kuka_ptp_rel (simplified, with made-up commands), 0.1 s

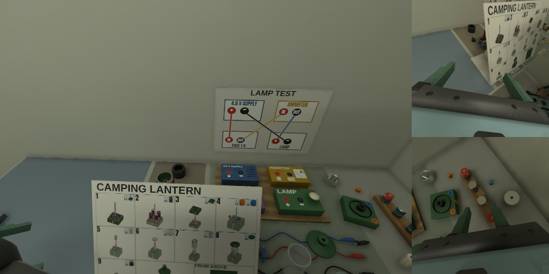R joints 47 48 -23 77 -134 60 10, 611 -499 105, 60 -5 -80, -7 -100 1, 44. L joints -36 15 67 136 -79 73 -55, 201 448 199, 76 -37 -53, -45 -89 -4, 110. Torso joints 489. Base. Camera 134 27 629, 77 25 -58, 31 -95 0

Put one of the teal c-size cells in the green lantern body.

R: PTP_REL {A1 1.42, A2 -1.35, A3 -0.60, A4 -3.28, A5 -0.08, A6 -1.21, A7 -1.62}
L: PTP_REL {A1 -0.02, A2 -0.04, A3 0.04, A4 0.00, A5 0.05, A6 0.02, A7 -0.05}
